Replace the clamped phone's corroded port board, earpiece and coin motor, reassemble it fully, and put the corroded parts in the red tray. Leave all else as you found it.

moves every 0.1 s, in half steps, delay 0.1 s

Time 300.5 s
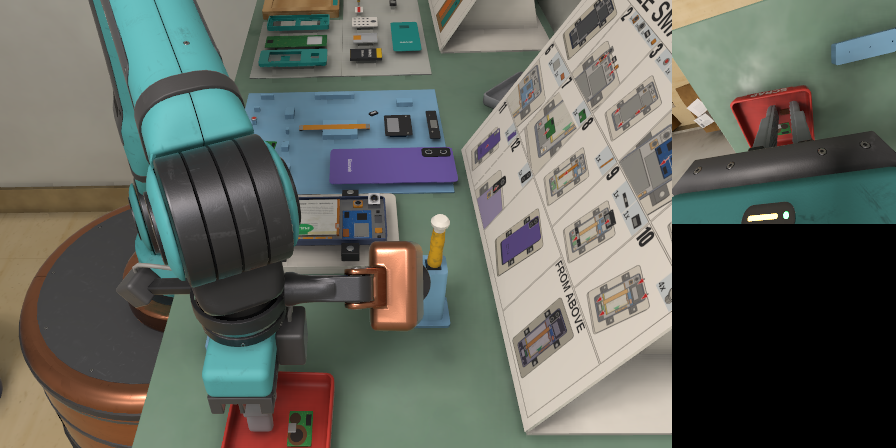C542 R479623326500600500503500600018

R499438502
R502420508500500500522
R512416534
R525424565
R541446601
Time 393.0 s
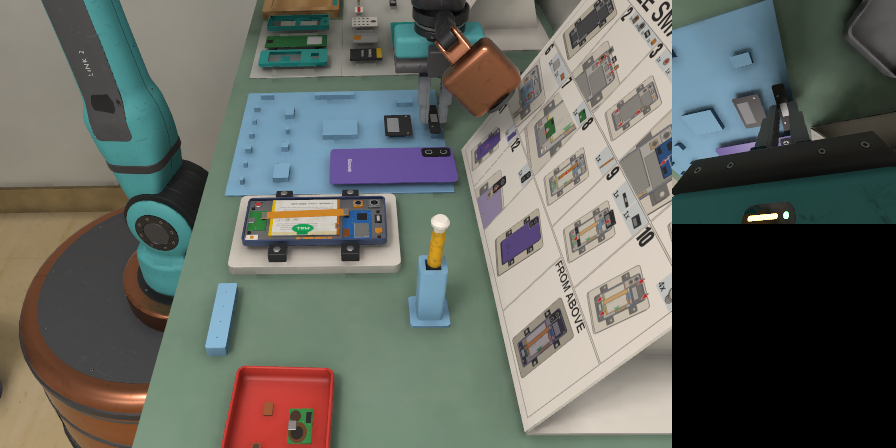C542 R530619439501600500600499498015

hold
hold
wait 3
R497486498
R493474493
R475470480
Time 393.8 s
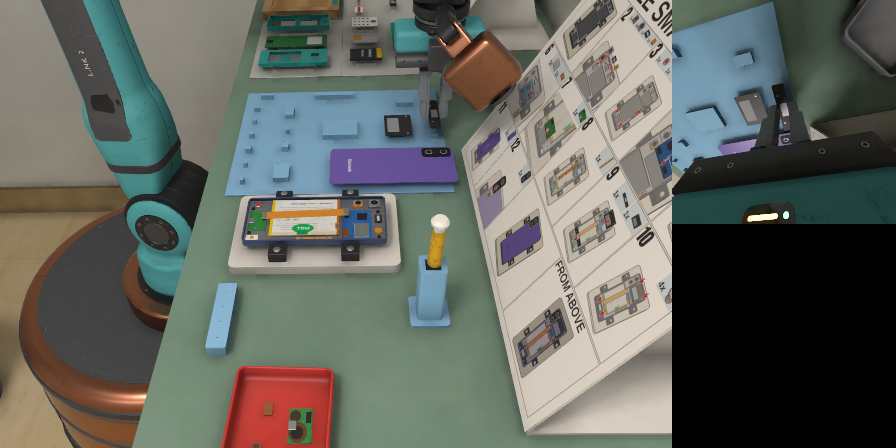C542 R530618439500600500600500498015

R455474462
R433484441
R416490426
R406494417
R398498410
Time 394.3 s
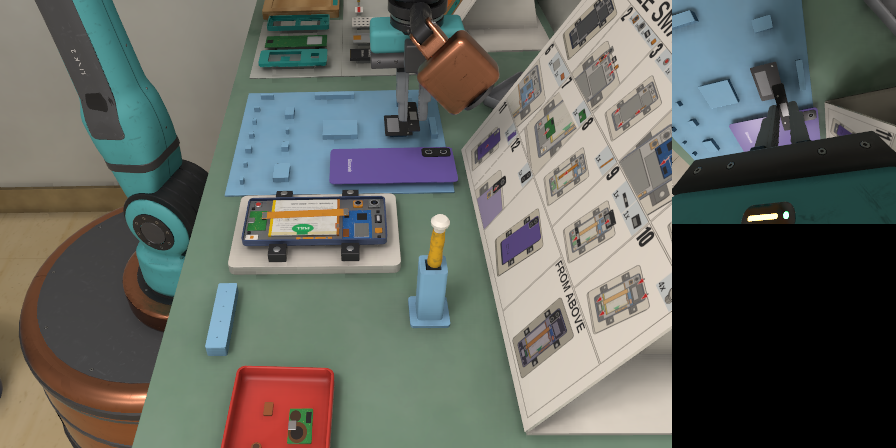C542 R520614430501600500600499498015

R395498408
R394498405
R393498407
R392498404
R391498406
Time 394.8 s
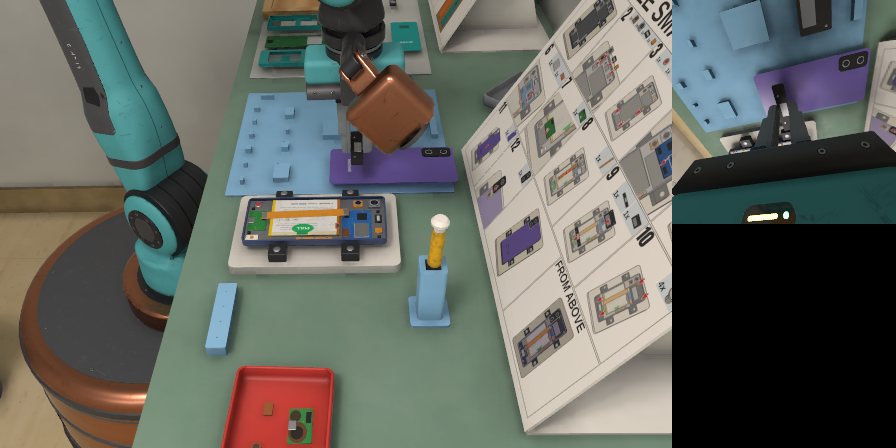C542 R501614412501600501600499498015

R391498406499500502500
R395498408
R400500411
R411502420
R422504432
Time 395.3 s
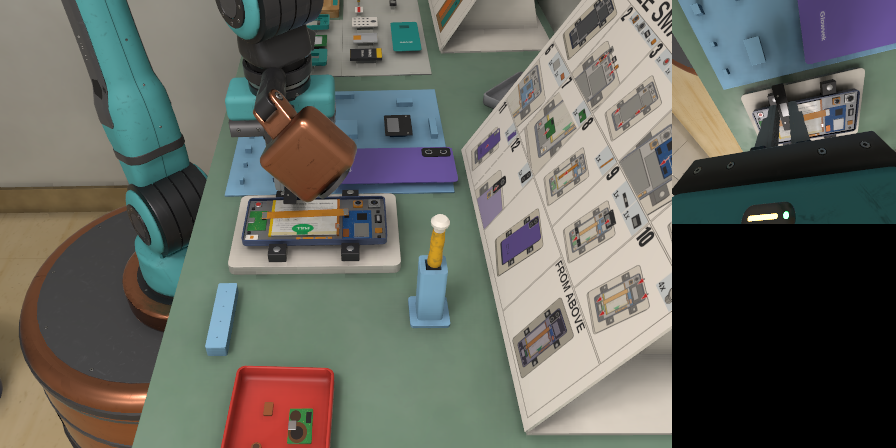C542 R481614394501600501600499498015

R443510452
R461516468
R479516484
hold
hold
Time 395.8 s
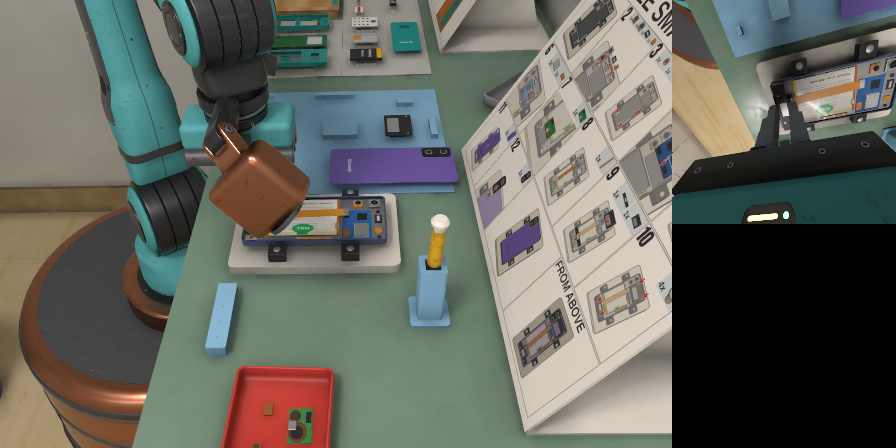C542 R472616386501600501600499498015

hold
hold
hold
R499498502500502500500
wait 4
R500500500
R500502500
hold
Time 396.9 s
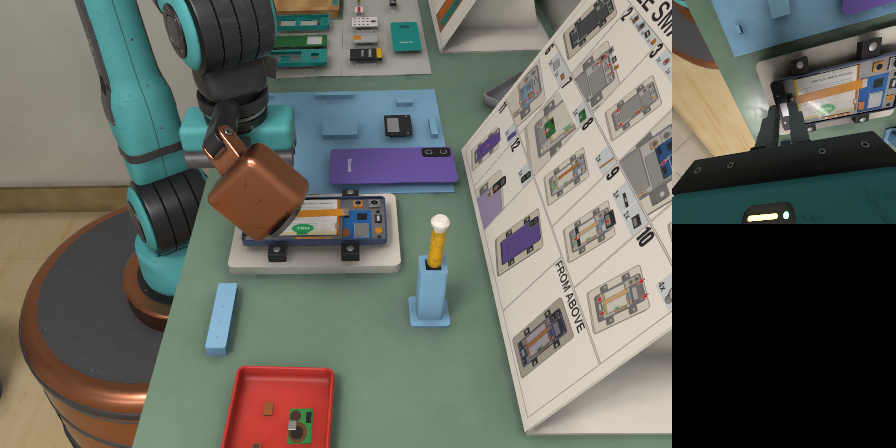C542 R472617386500600501600500497015

R497504501
hold
R497502501
hold
hold
hold
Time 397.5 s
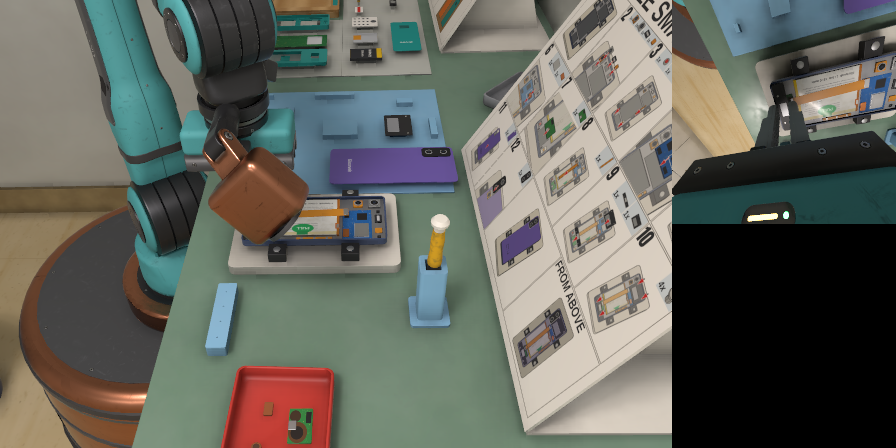C542 R472618386500600501600500497015

R499498502
hold
hold
hold
R499498502500500500504
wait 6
R499496502498500499509
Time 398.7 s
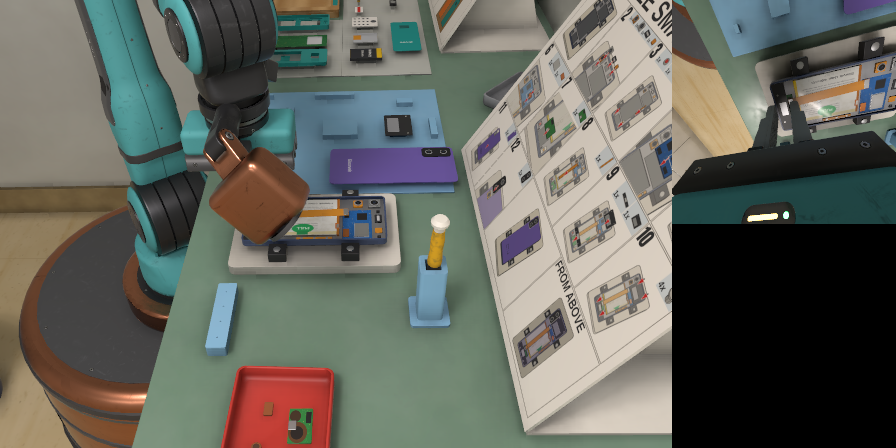C542 R472618386500600501600500497019

hold
hold
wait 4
R498502503
R498504503
hold
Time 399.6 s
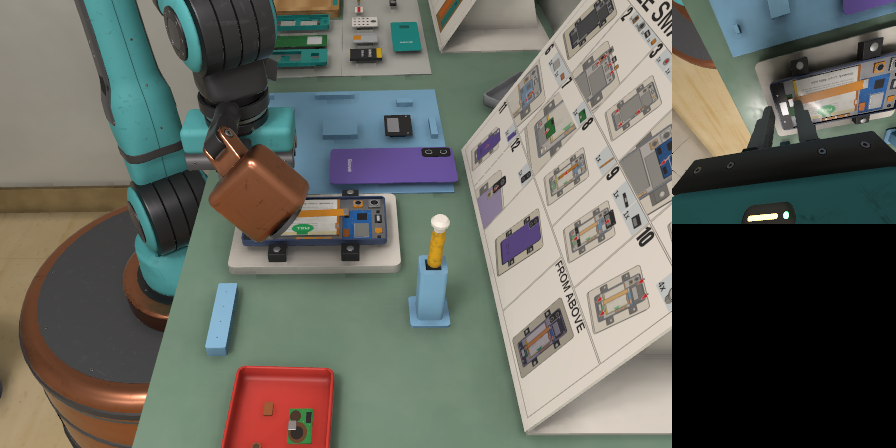C542 R472618386501600500600499497028

R497502501
hold
R499500502
hold
R498500503
hold
hold
hold
R498500503
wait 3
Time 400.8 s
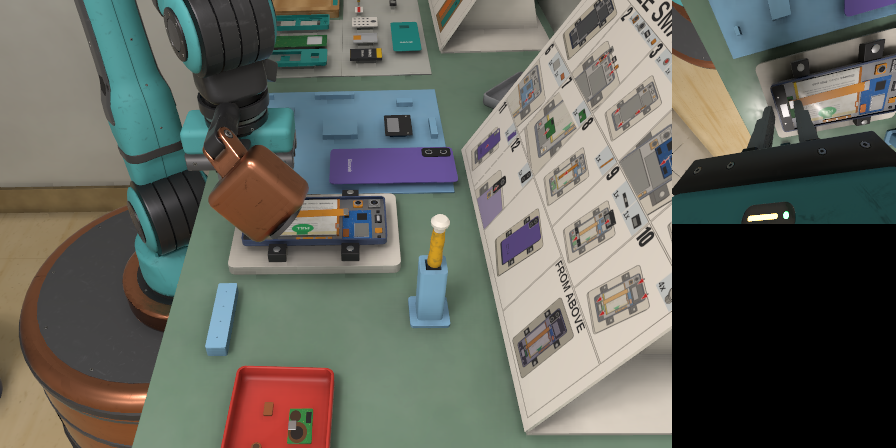C542 R472618387501600500600499497028

R499504502
hold
R498506503
hold
hold
R500506504502498501500
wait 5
R499494502
R498486499501500498500
R502480497499500490500
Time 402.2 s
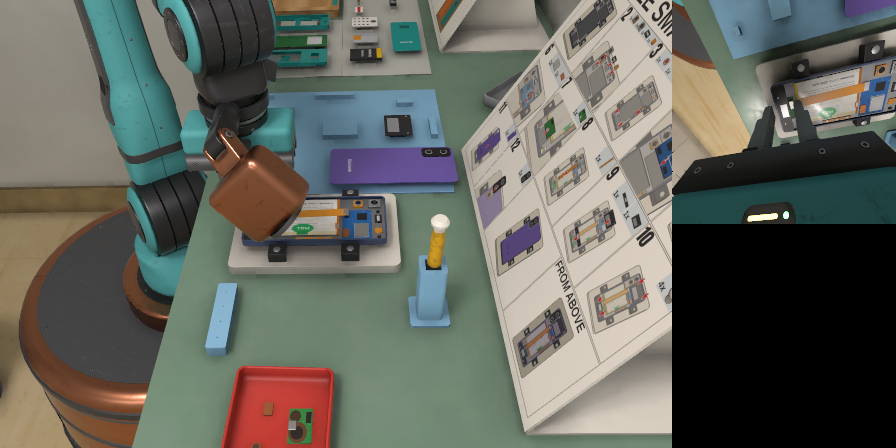C542 R472618387501600500600499497028

R505480496498500480472
R505486496498500480500
R503494499
R503500499
R500502500
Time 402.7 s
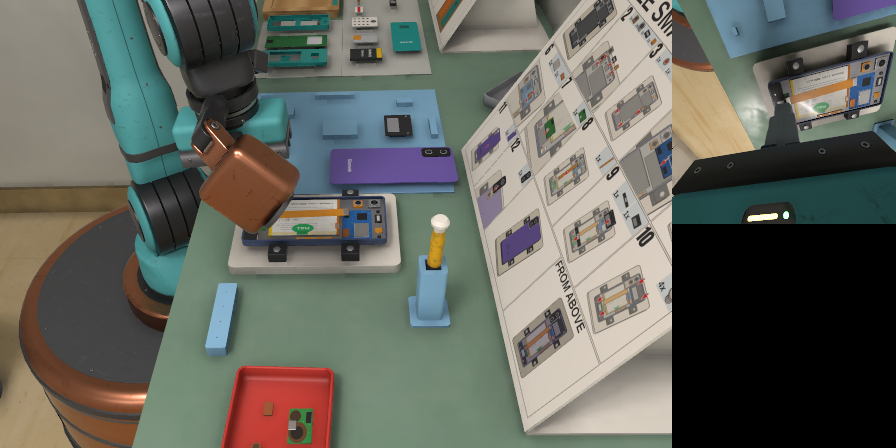C542 R473616386510600500600490498000

R499504502
R499506502
R499508502
R497508501
R497508501
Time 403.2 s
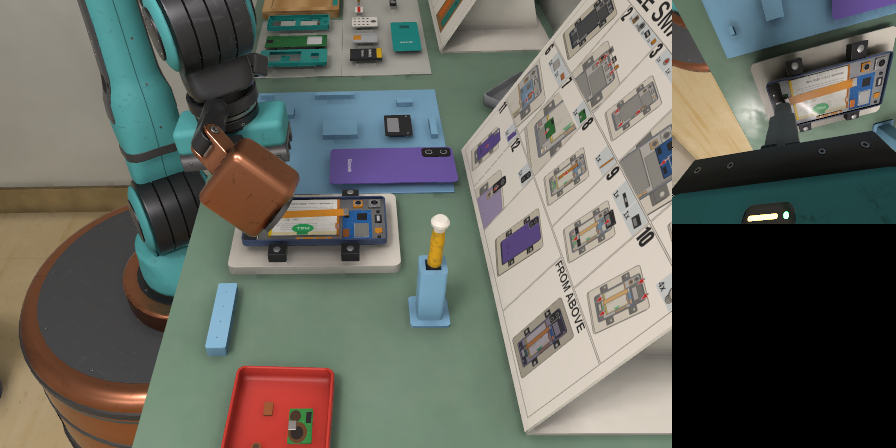C542 R474617386510599500599490497000

R497510501
R499512502
R499516502
hold
hold
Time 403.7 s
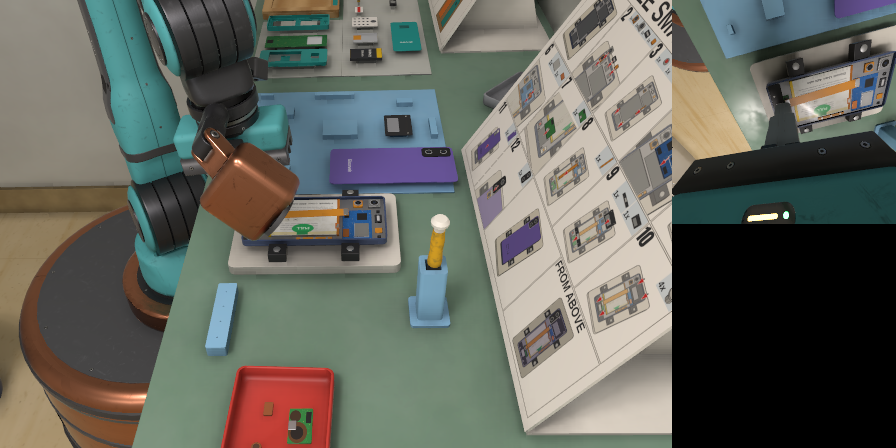C542 R473618386510599500599490497000

hold
R499498502500498500500
R501482503500490500500
R509470515500466500500
R521462530500440500500
R533468545501420503500
R541480552499410502540
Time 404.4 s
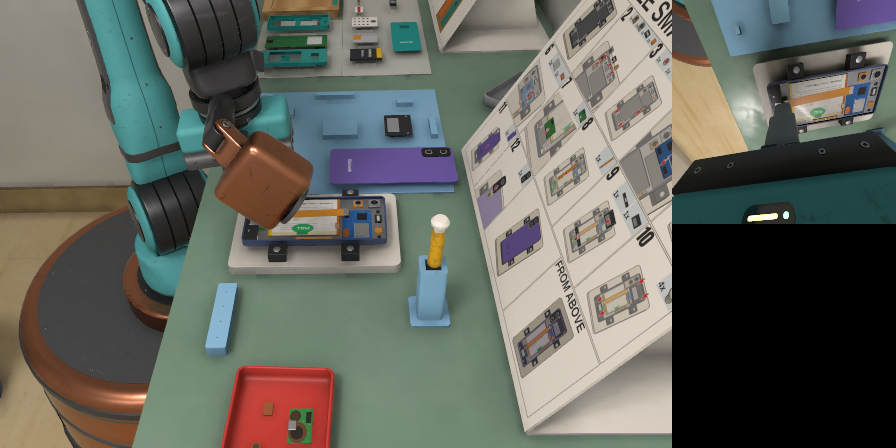C542 R475615388510599501599490511000

R545490556499406502540
R547496558499406502535
R547496560499404502500
R547496560499404502500
R547496560499404502500
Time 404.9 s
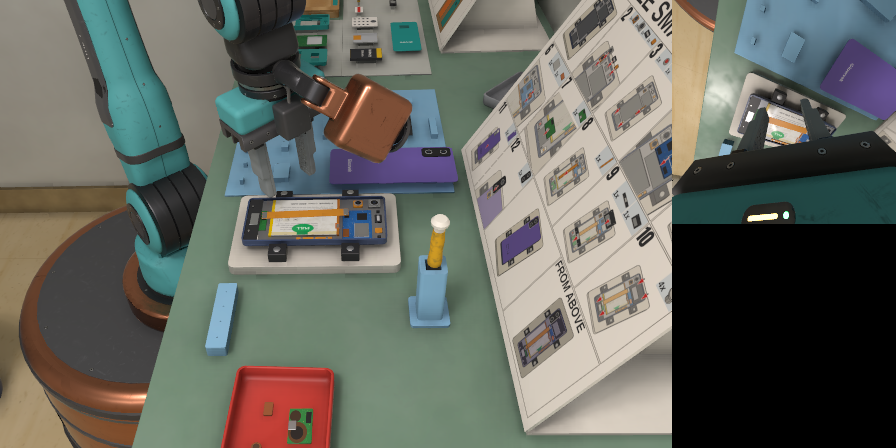C542 R483613398506600505575492566046

R547498560499406502500
R549498561497406501500
R549498561498406499500
R549498561498404499500
R548498559498404499500
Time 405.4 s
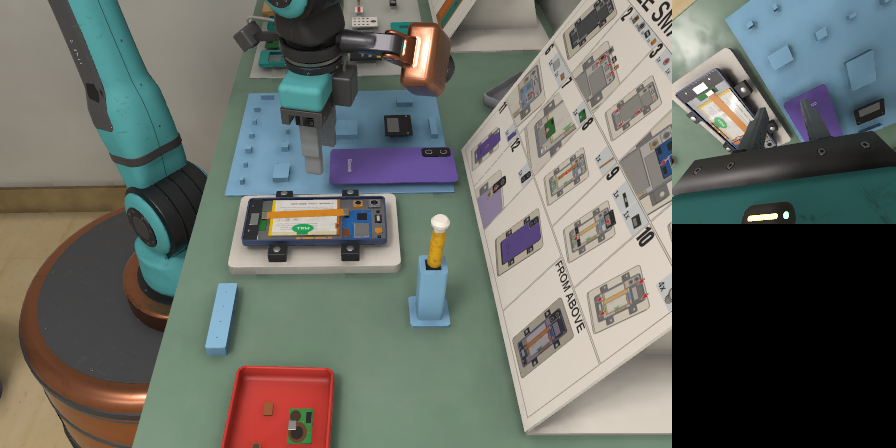C542 R493613409501600505522495598046

R548498559498404499500
R548498559498406499500
R547498560498406499500
R549498561499406497500
R549498561499404497500
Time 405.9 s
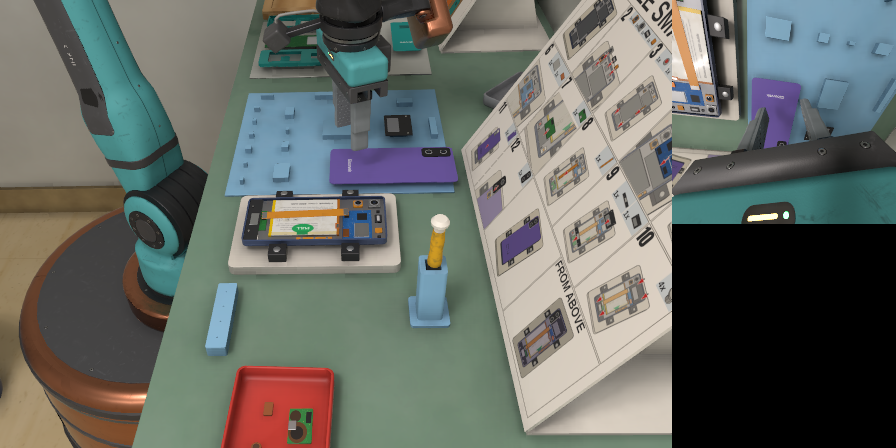C542 R502613420498600503459497591046

R550498560499404497500
R548498559499404497500
R548500559499406497500
R545504559499406497500
R543514555500410496500
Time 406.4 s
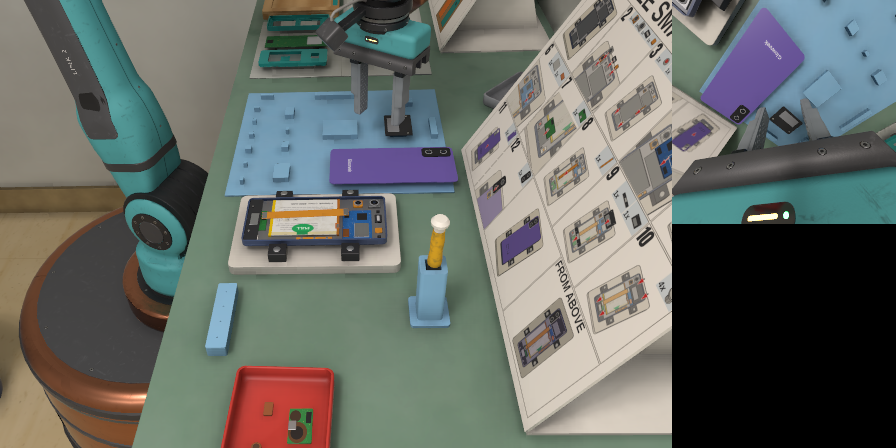C542 R512613432498600500413498549046

R531524541500426496500
R520532524501446498500
R507526511501470498500
R502516504
hold
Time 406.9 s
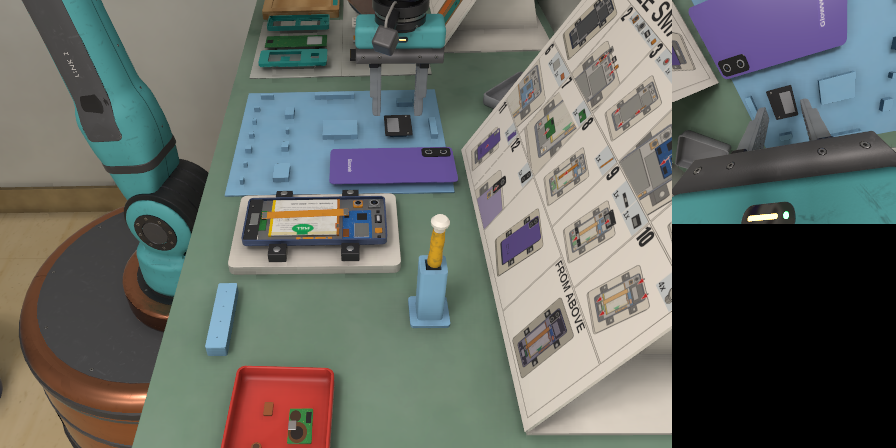C542 R518617439500600500400500504046

R497500501500498500500
hold
hold
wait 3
R499510502
R499520502
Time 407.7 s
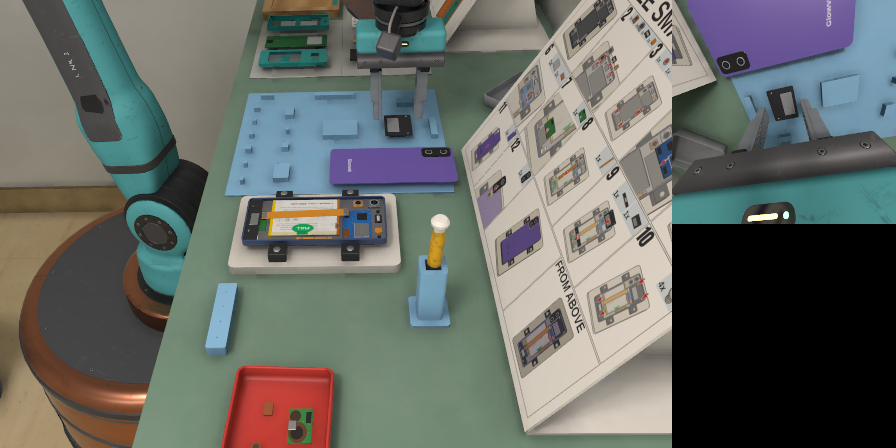C542 R518618439500600500400500502046

R499524502
R500520500
R500512500
hold
hold
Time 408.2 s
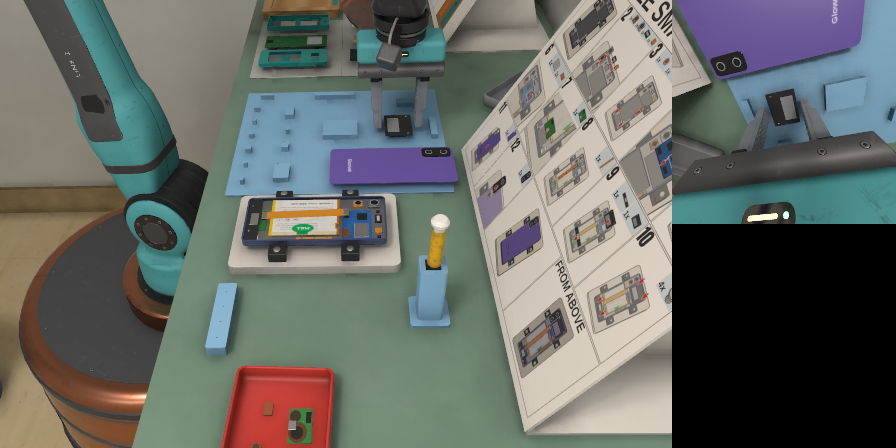C542 R518622439500600500400500502046

hold
R499498502500500500491
hold
hold
R497498501500500500497
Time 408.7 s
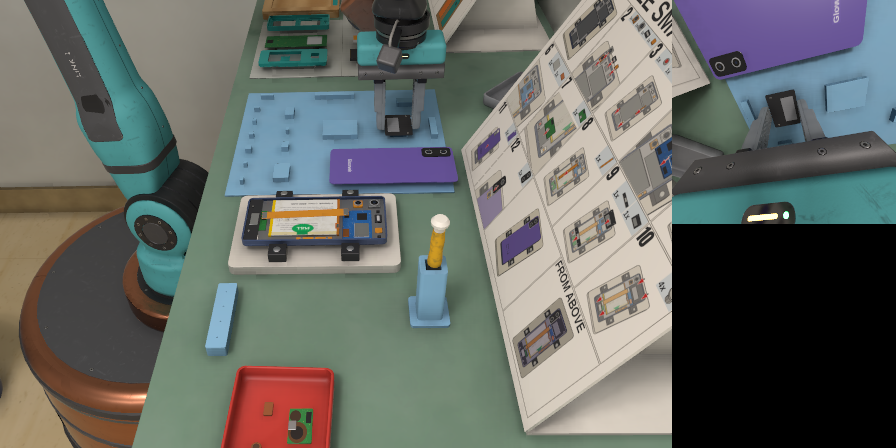C542 R518622439500600500400500502038

R497496501
R497492501500500500496
R497484501500500500508
R497474501
R497474501
R500480500
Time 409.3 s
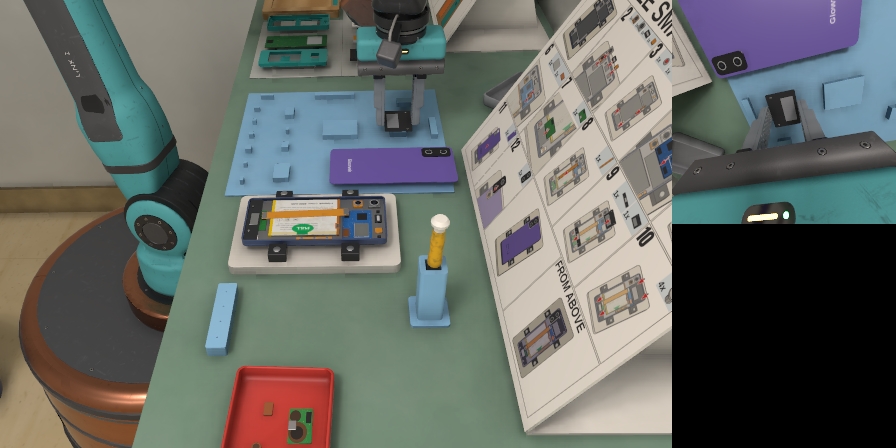C542 R518620439500600500400500502038

R500488500
hold
hold
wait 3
R497486498
R495474492
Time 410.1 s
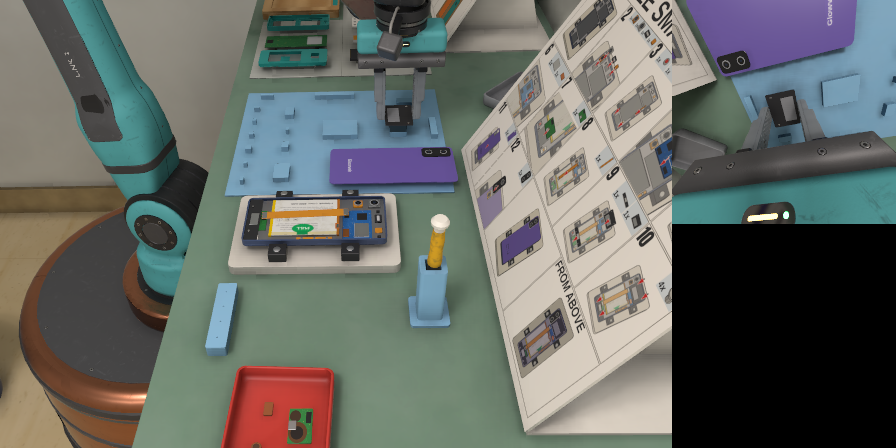C542 R518618439500600500400500502038

R490470470
R485474445
R479484413
R474490391
R469496377498502499500
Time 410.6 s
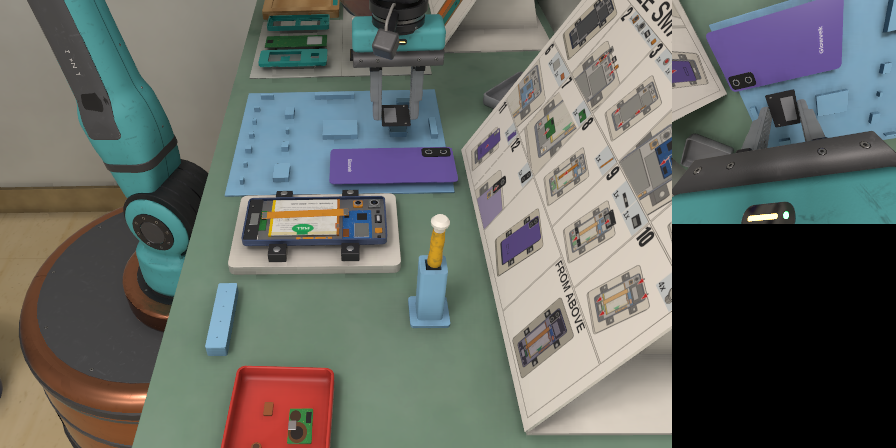C542 R516614431500600501400500502038

R467498368
R466500363
R465500360
R466498363
R464498369
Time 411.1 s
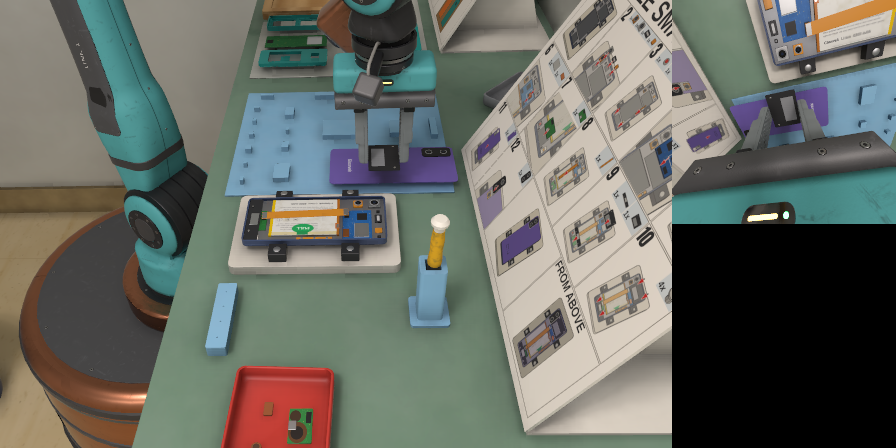C542 R510614405501600501400501502038

R470500382
R474502399
R480512426
R486516451
R492516476
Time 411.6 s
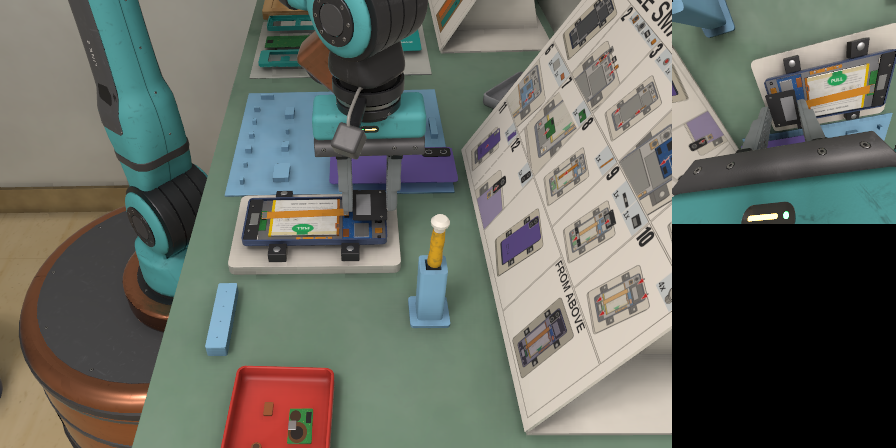C542 R505615385501600501400501502038

hold
hold
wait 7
R499500502
R499502502
hold
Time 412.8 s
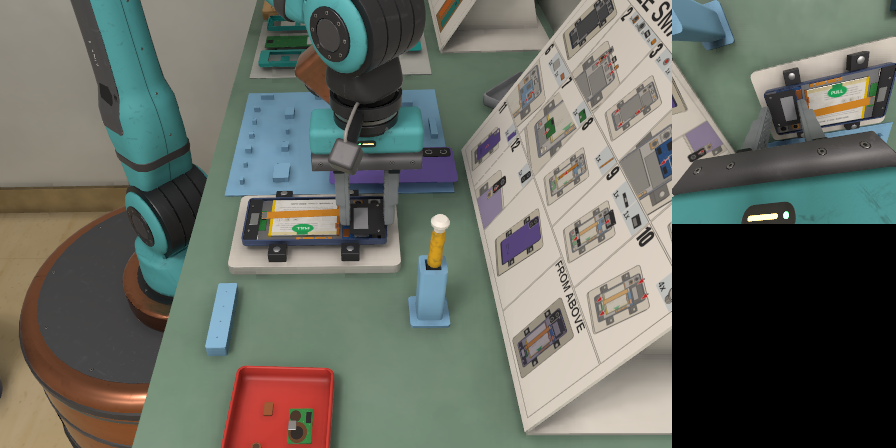C542 R505617383500600500400500503038

R499502502
R499502502
hold
hold
hold
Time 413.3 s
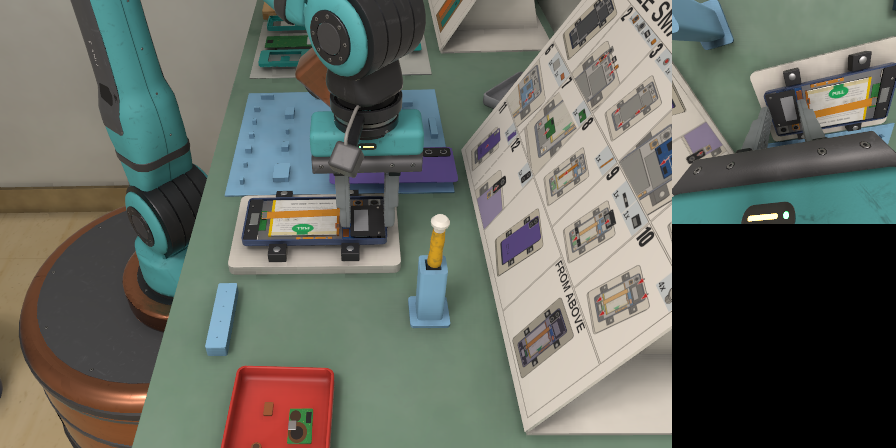C542 R505618383501600500400501503038

hold
R497498501500500500510
R497498501500500500505
hold
R499498502
hold
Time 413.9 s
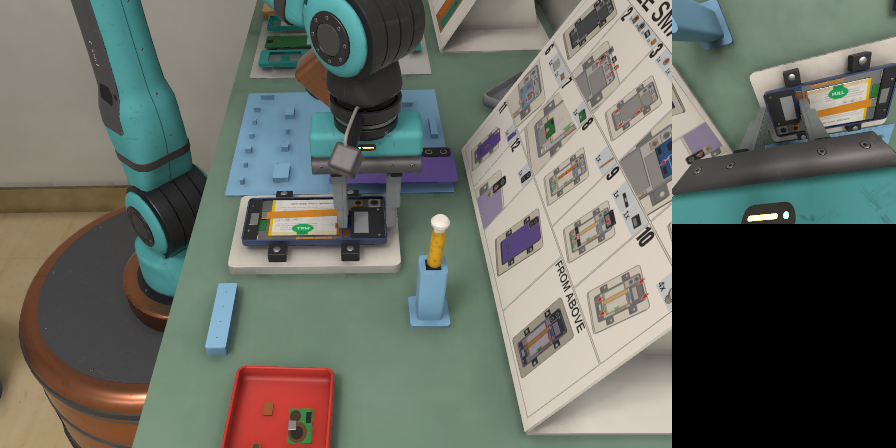C542 R505618383500600500400500503043

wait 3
R499492502
R497486501
R497484501
R497486501
R500490500
hold
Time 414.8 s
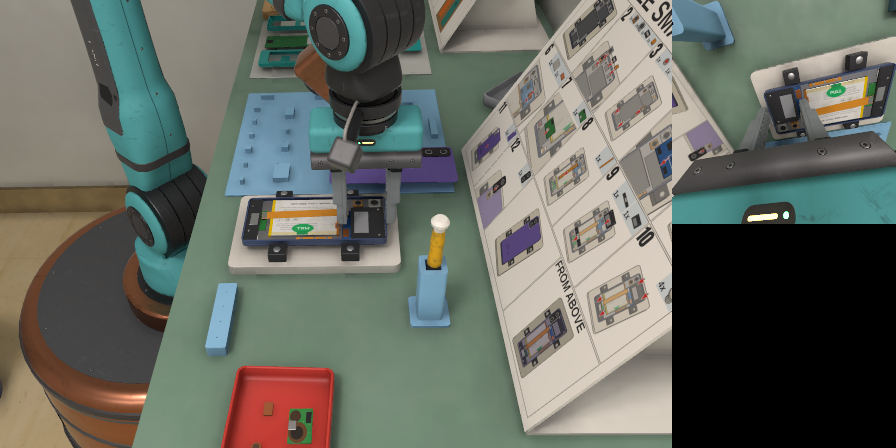C542 R505616383500600500400500503043

hold
R499498502500500500460
R499498502500500500460
R499500502500500500466
hold
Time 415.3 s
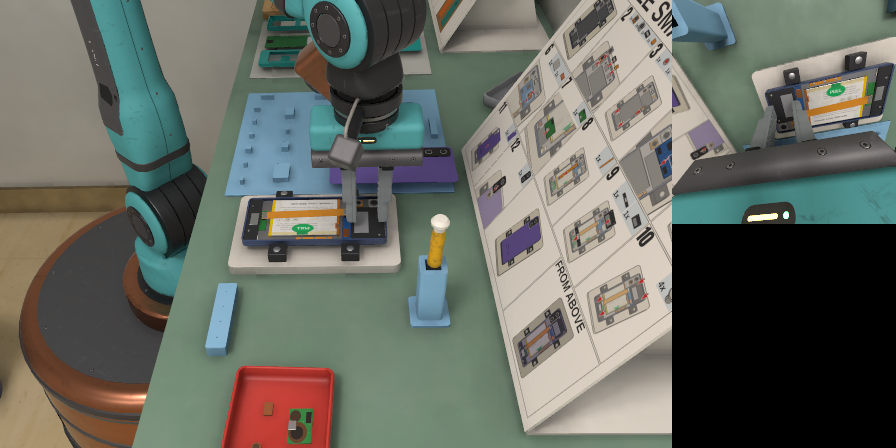C542 R505616383500600500400500503013

hold
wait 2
R499500502
R499502502
R499504502
R497506501
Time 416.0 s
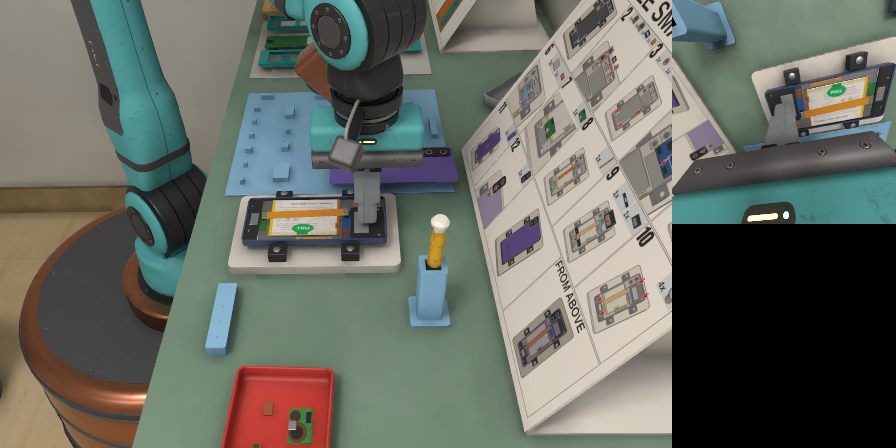C542 R505616383500600500400500503000

R497506501
R497506501
R499508502
R499510502
R499512502
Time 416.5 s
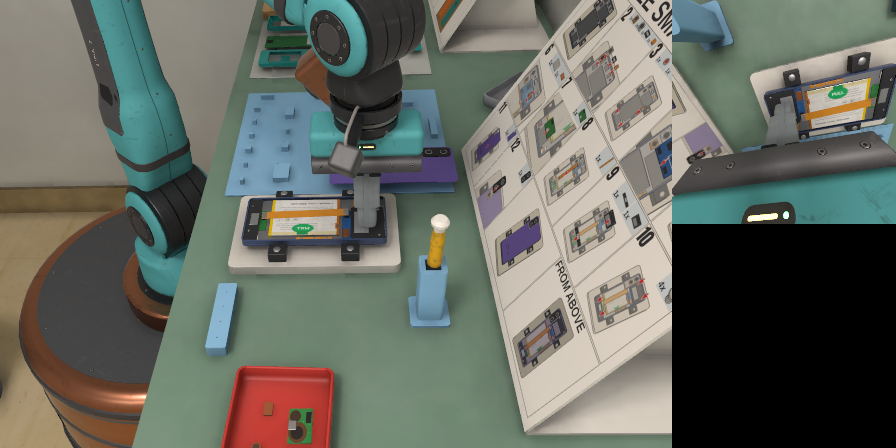C542 R505618383500600500400500503000

R499514502
R499516502
hold
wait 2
R499500502
R499484502
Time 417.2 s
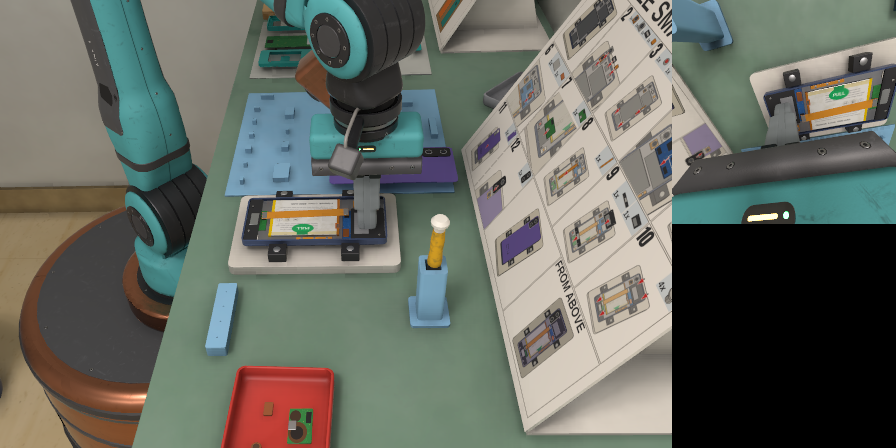C542 R505618383500600500400500503000

R503460495
R507432485500500500532
R513406472
R518392460
R525384449
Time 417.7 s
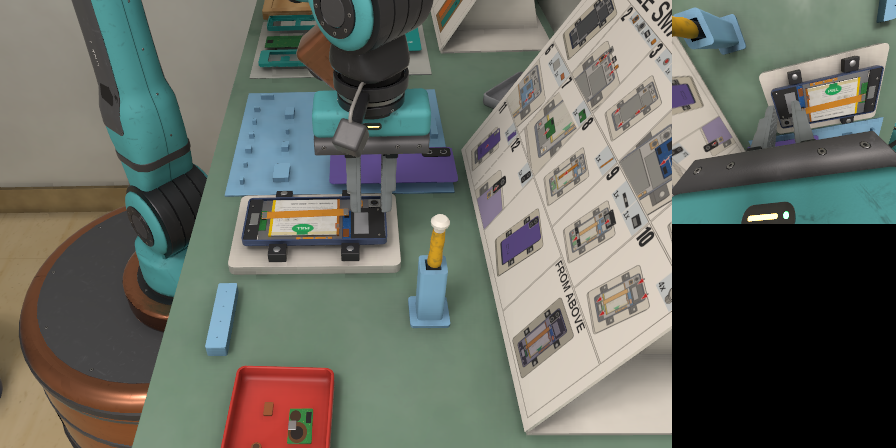C542 R506608380500600500400500503031

R529384438
R535398425
R542418415
R544450412
R542476415
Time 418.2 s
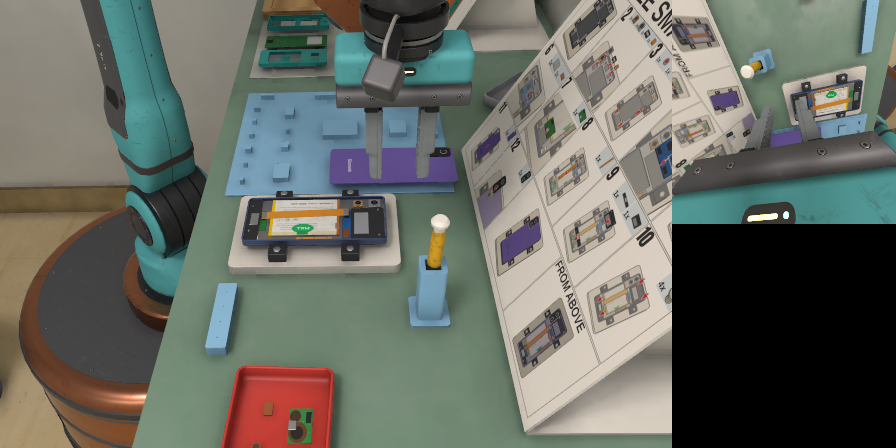C542 R513589367500600500400500503032

R535494430
R527500446
R516500467
R508498484
hold
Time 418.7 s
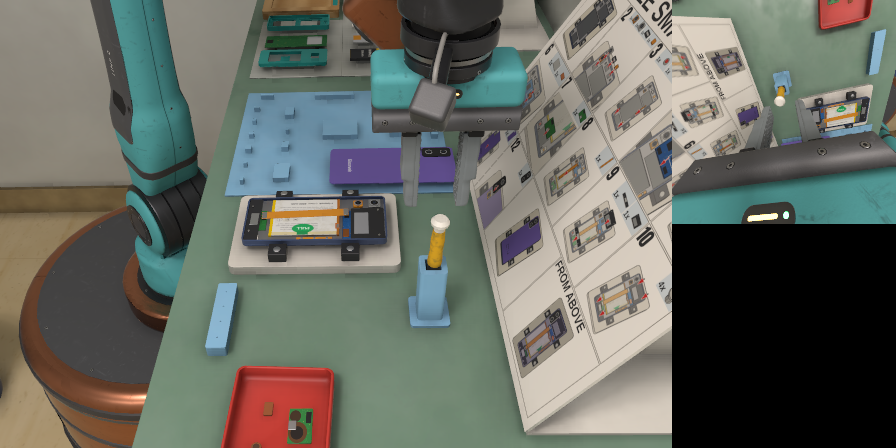C542 R519588355500600501400500503032

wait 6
R500496504
hold
hold
R502506504499522502500
R504514505501544503500
R506520506500562504500
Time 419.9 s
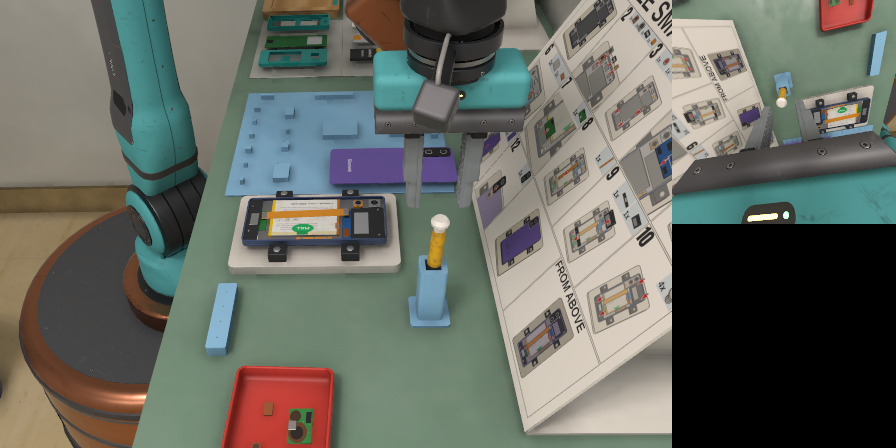C542 R519588355500600500400500504032

R506528506500566504500
R504552505500550504500
R500578504
R498582503500512500500
R496568502
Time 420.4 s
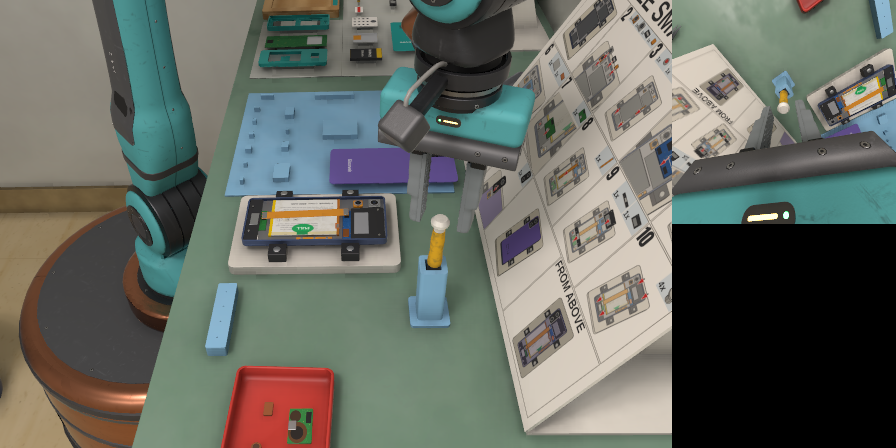C542 R520596355497600501408497539032

R496540502
R499518502500500500468
hold
hold
hold
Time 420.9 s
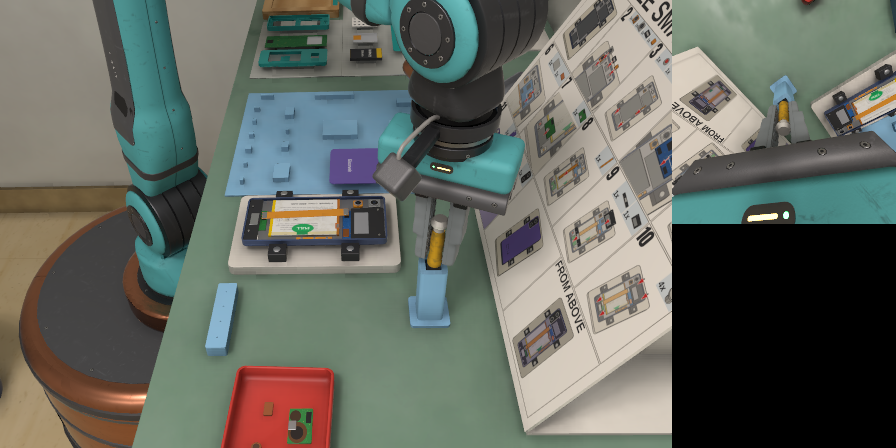C542 R520605355497600501409497540015

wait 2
R499484502498492499500
R499466502498484499500
R501440503499472497500
R500416504499460497500
R497392508499448497500
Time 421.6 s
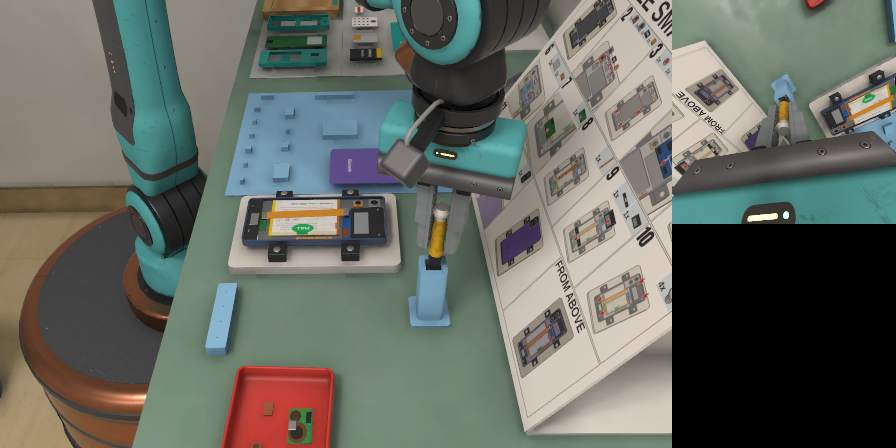C542 R520600355498600500405498532015

R490384520500438500500
R473410551498432499500
R453452586501428498500
R440494611499428497500
R437520616501430498500
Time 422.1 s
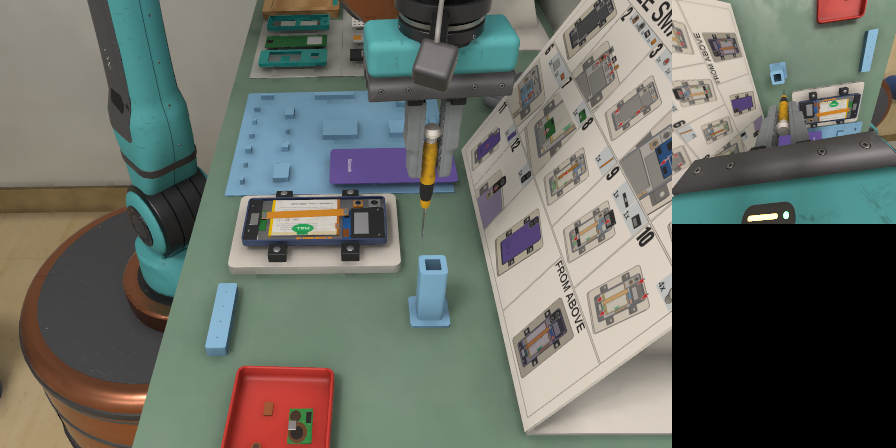C542 R516584363499600500400499490015

R449546593501436498500
R465562563501444498500
R480566535502460501500
R490558515502474501500
R495538508500486500500
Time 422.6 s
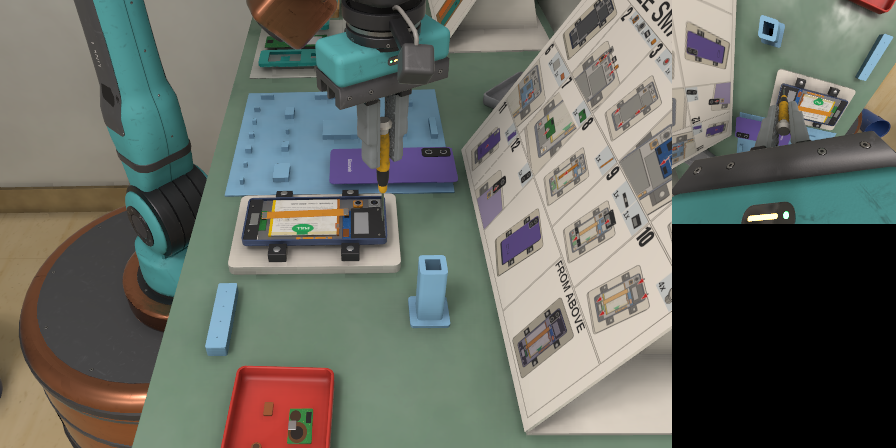C542 R508593377500600500411500454015

hold
hold
hold
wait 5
R498498503500502500500
R497500505
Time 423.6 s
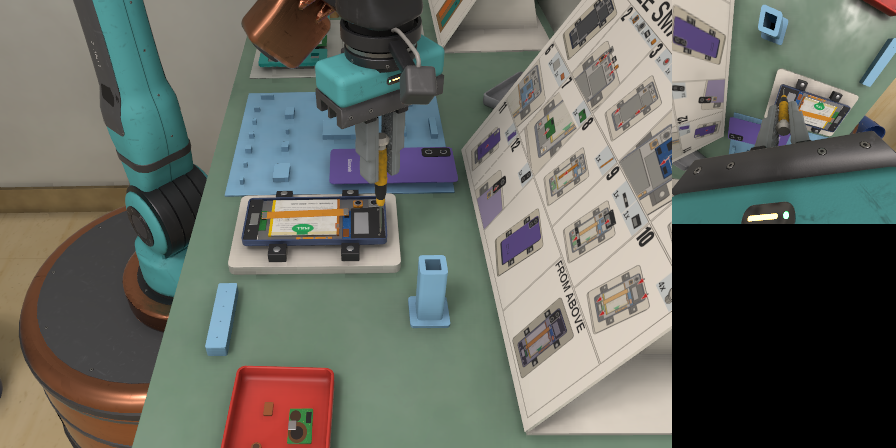C542 R508597378500600500414500450015

R497502505
R498502503500502500500
hold
hold
hold
hold
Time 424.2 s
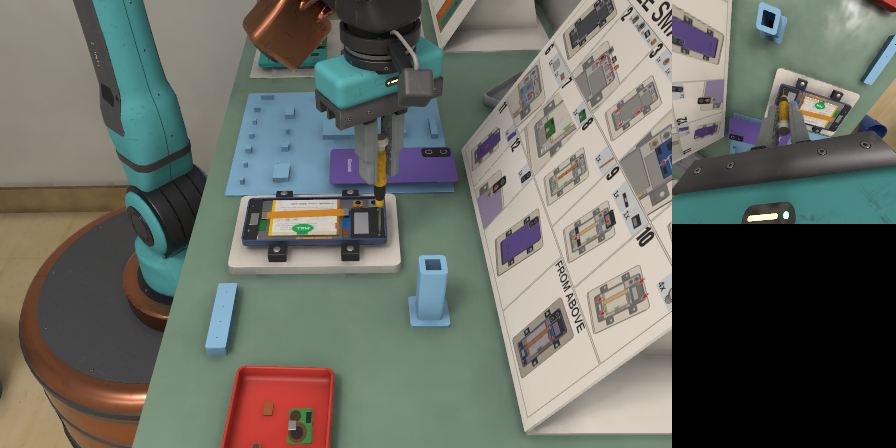C542 R508598378500600500413500451015

hold
R498496503
R498494503
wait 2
R497498501
R497500501
R499504502
R499506502
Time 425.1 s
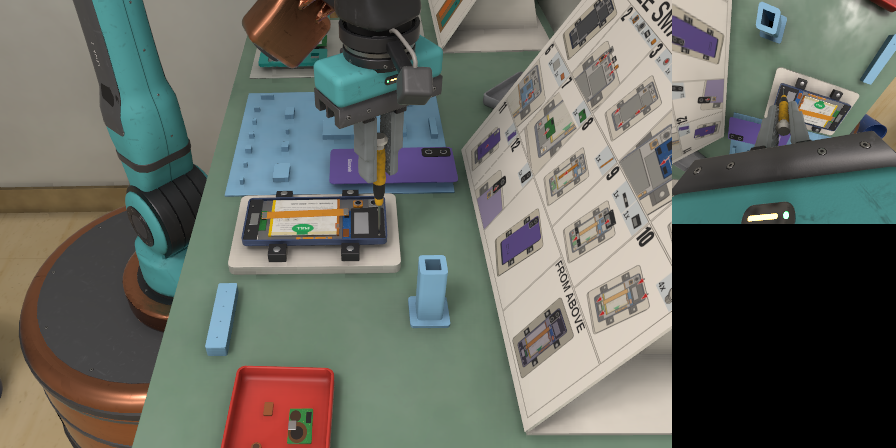C542 R507597378500600500413500451015

hold
hold
hold
hold
hold
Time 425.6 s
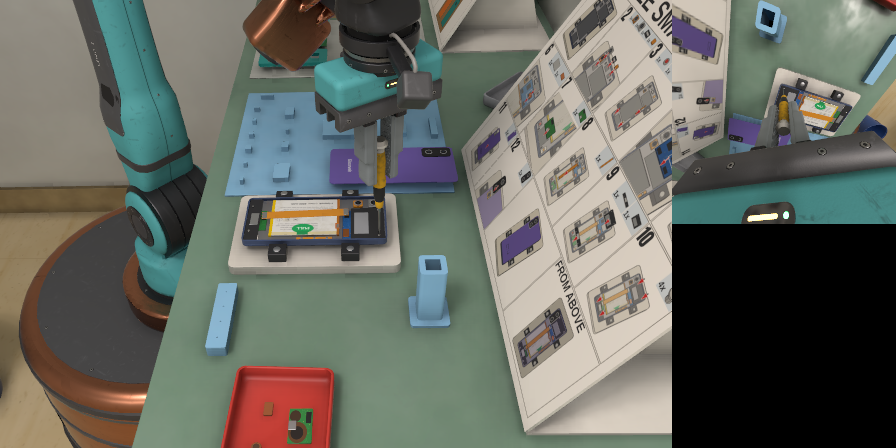C542 R507598378500600500413500451015

hold
R497500501
hold
hold
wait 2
R500500500500544500500
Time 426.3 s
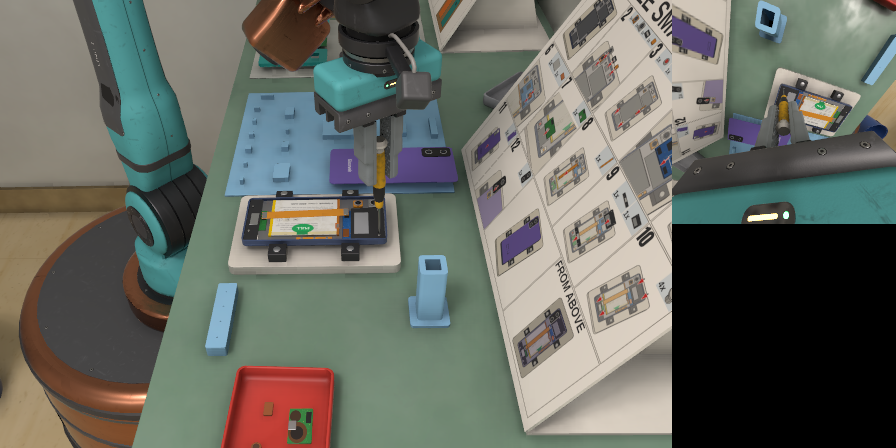C542 R507598378501600500413501451015

R503502499500590500500
R503502499500628500500
R503502499500644500500
R503502499500650500500
R503502499500652500500
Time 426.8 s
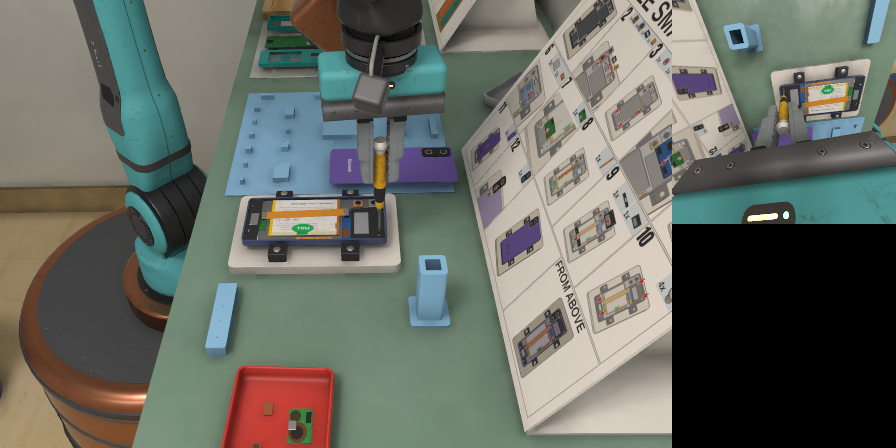C542 R508598378500600500400500502015

R502502497500652500500
R502502497498652499500
R499502497499654497500
R499502497498654499500
R498502499498654499500
